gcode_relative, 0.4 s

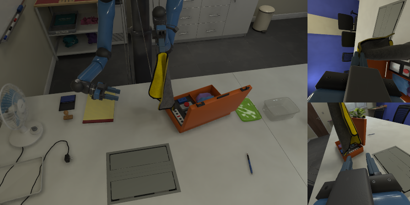R 561 -227 309, 23 94 -26, 97 -24 0, 44. L 524 36 548, 87 -9 -48, -48 5 -88, 6. Base. Camera 1443 -162 1182, -67 11 -74, 17 99 0

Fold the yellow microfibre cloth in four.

T1 G91 G1 X3.9 Y5.0 Z3.7 A2.6 B-0.5 C1.7 S44.2
T2 G91 G1 X-7.1 Y-17.3 Z-2.2 A0.0 B0.0 C-1.1 S7.1
